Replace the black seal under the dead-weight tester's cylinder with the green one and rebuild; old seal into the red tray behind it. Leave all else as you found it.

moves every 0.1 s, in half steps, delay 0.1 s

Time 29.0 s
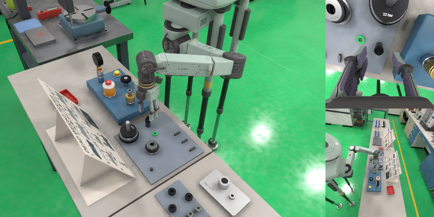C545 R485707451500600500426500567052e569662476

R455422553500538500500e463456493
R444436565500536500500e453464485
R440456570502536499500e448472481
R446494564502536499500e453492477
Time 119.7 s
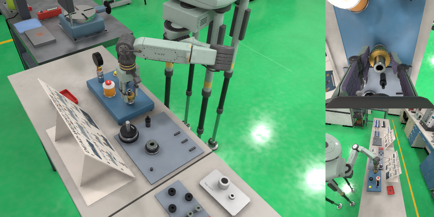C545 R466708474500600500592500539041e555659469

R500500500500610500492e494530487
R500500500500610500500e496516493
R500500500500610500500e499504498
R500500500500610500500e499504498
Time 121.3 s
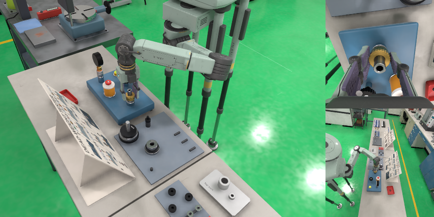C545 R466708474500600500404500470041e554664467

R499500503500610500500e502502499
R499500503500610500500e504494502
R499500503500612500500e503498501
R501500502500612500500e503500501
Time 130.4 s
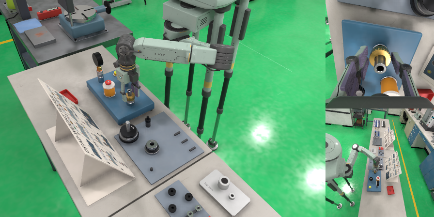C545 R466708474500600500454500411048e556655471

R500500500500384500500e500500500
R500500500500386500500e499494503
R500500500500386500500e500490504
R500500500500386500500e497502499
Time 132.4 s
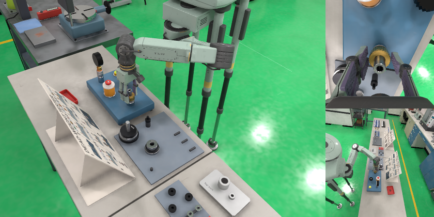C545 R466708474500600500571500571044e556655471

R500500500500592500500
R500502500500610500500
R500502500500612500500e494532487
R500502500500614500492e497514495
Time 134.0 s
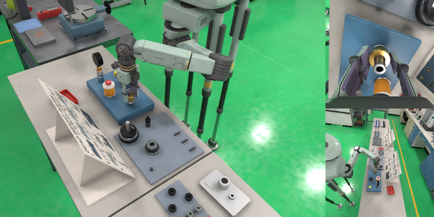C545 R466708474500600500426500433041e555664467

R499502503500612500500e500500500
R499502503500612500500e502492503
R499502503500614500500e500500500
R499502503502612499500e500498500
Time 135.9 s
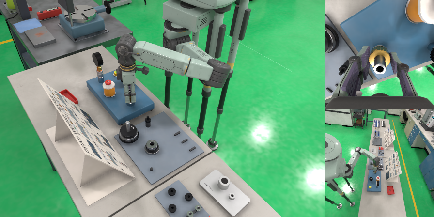C545 R466709474500600500474500596041e553669465

R501502502502394499500
R500500500500392500500e510450520
R500498500500392500500
R500498500500394500500
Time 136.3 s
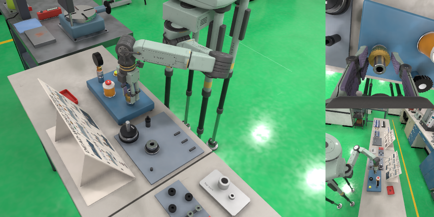C545 R466709474500600500413500549048e555659469

R500500500500396500500e506472513
R500500500500394500500e503484508
R500500500501392502500e502496503
R500500500500394500500e504496502
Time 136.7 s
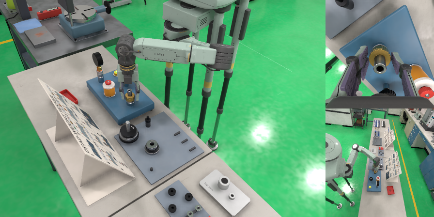C545 R466709474500600500403500475048e556655471

R500500500500392500500e501506497
R500500500500392500500e499504498
R500500500500392500500e501506497
R500500500500394500500e501496502
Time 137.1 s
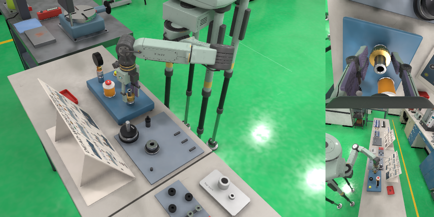C545 R466709474500600500449500414048e556655471

R500500500500394500500e500500500
R500500500500394500500e499506498
R500500500500394500500e500502500
R500500500500394500500e498498501
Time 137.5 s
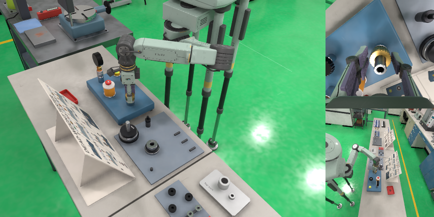C545 R466709474500600500525500403048e556656471

R500500500500394500500e499494503
R500500500500394500500e498506497
R500500500500392500500e499496503
R500500500500394500500e500500500
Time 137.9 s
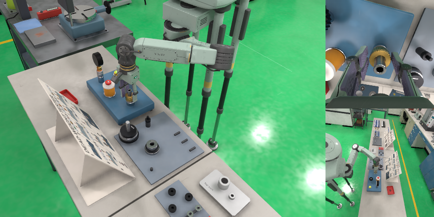C545 R466709474500600500586500448048e556655471

R500500500500392500500e498498501
R500500500500394500500e498504497
R500500500500392500500e498496501
R500500500500392500500e498498501
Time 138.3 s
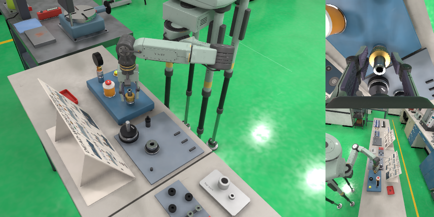C545 R466709474500600500597500525048e556655471

R500500500500394500500e500492504
R500500500502400499500e499502498
R500500500502436499500
R500500500500476500500
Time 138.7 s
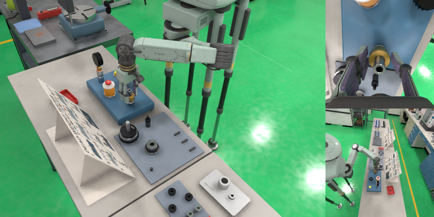C545 R466709474500600500561500579048e556655471

hold
hold
R500500500500508500483
R500500500500522500500
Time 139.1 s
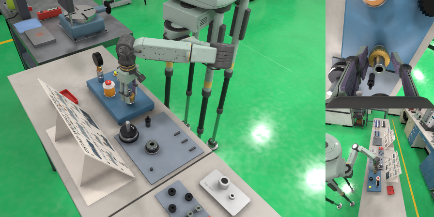C545 R466709474500600500562500578048e556654471

R500500500500554500500e495532484
R500500500500586500500
R499502503500604500500
R499502503500608500500e494532487
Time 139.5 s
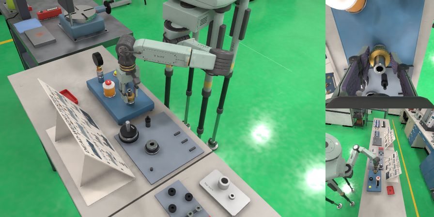C545 R466709474500600500594500535041e555662468

R499502503500608500500e497514495
R499502503500608500500e500502500
R499502503502606499500e499502498
R499502503502606499500e500498500
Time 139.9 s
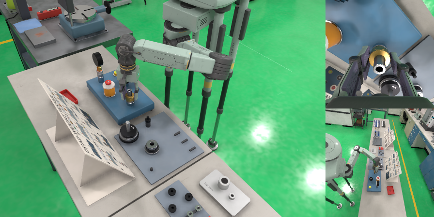C545 R466709474500600499592500460040e555664467

R499502503502608499500e502502499
R499502503500606500500e498498501
R499502503500608500500e497502499
R499502503500608500500e495510496
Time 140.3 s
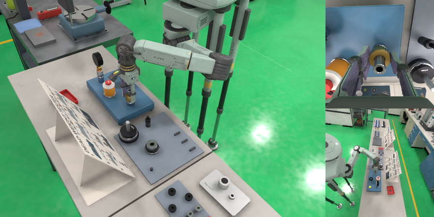C545 R466709474500600500537500407040e555664467

R499502503500606500500e499504498
R499502503500606500500e499504498
R499502503500608500500e498496501
R499502503500608500500e500500500
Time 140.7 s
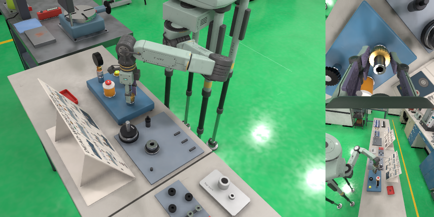C545 R466709474500600500462500407040e555665467

R499502503500608500500e501494502
R499502503500606500500e499504498
R499502503500606500500e500500500
R499502503500606500500e500500500
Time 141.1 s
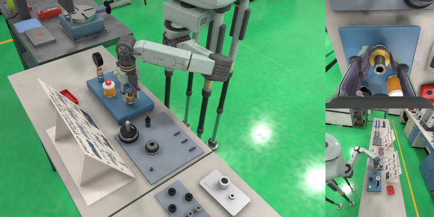C545 R466709474500600500408500460040e554665467

R499502503500600500500e502492503
R499502503500588500500
R501502502500574500500e499506498
R501502502500564500500e500488504
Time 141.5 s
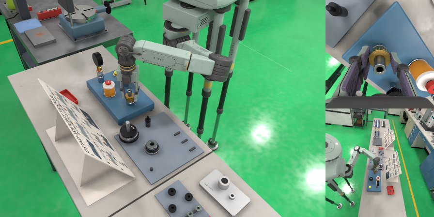C545 R466709474500600500403500524040e554665466

R499502503500558500500
R499502503500556500500
R501502502500558500500e498510497
R501502502500556500500e503488505
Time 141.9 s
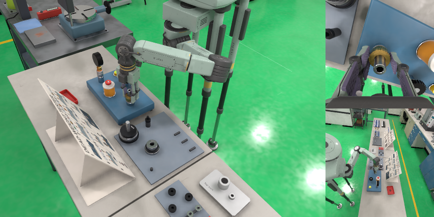C545 R466709474500600500422500562040e554666466

R501502502502558499500e502490503
R500500500500486500500e499506498
hold
hold
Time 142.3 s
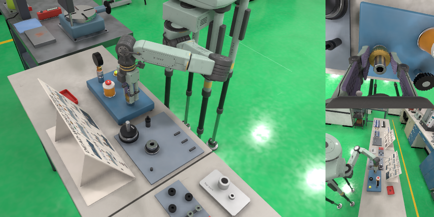C545 R466709474500600499425500566041e554665466

hold
hold
R500500500500518500500e503498501
R500500500500534500500e504482507
R500500500500528500500
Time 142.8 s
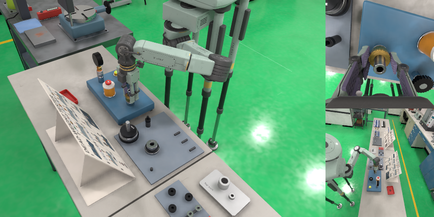C545 R466709474500600499430500571041e555664467

hold
R500500500500506500500
hold
hold
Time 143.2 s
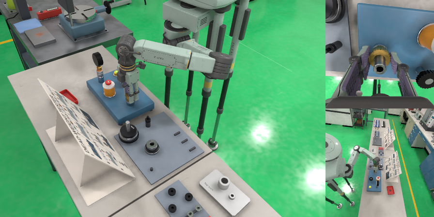C545 R466709474500600500436500576040e555663467

R500500500500504500511
hold
hold
hold
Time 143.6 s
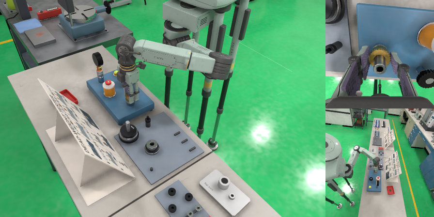C545 R466709474500600500436500577049e555663467

hold
hold
R500476500500500500482
R500452500e498472508
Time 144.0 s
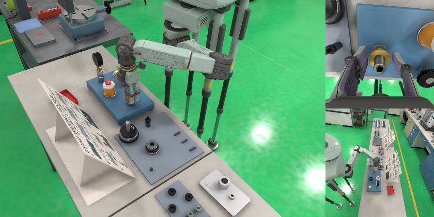C545 R466707474500600500437500578050e555663467

R500438500e495464510
R501436497
R509444488
R520456476500498500500
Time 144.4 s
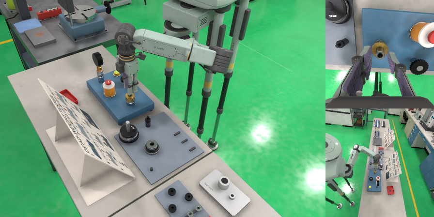C545 R467694473500600499437500578034e554656469

R538480455
R550502441500498500500
R557522432e550512523
R554538436500498500500e551502529
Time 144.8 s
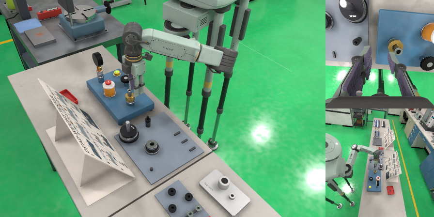C545 R476693462499600500436500577034e562659472

R550552441e544514522
R543562448500498500500e535532511
R531568462
R520568478499498498500
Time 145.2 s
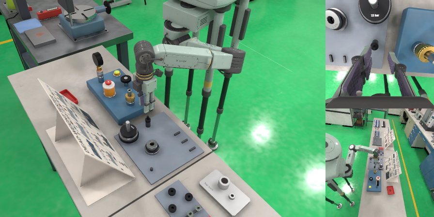C545 R485706451499600501435499576034e570665475

R509558492
R501546497
R498536501
R498530501
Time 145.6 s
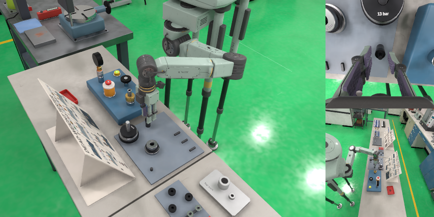C545 R486716450500600500434500575034e571670475

R500516500
R500506500
hold
hold
R500500500500500500482
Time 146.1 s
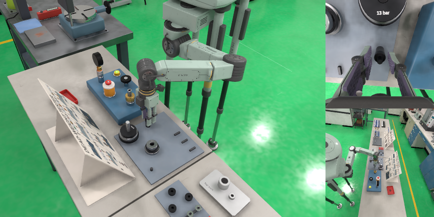C545 R486719450500600500434500575034e572671475

hold
hold
hold
hold
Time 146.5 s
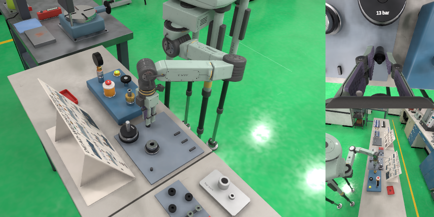C545 R486719450500600500434500575023e572671475

hold
hold
R502500499500500500492
hold
hold
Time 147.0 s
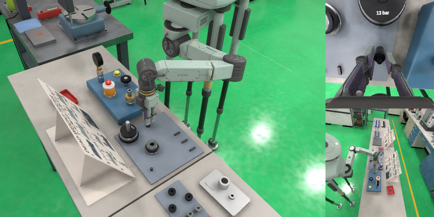C545 R486719450500600500434500575022e572671475

hold
hold
R500484500
R500468500
R500458500
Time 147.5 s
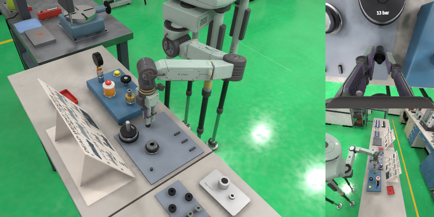C545 R486714450500600500434500575022e572670475

R498456501
R490448511
R479438523
R467434537
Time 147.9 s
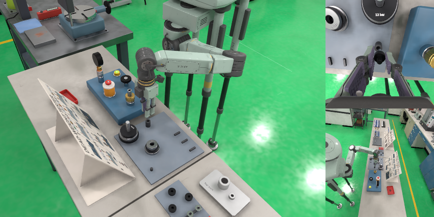C545 R484704452500600500434500575022e569664475

R460432549
R452434556e463448497
R450438559
R448446560
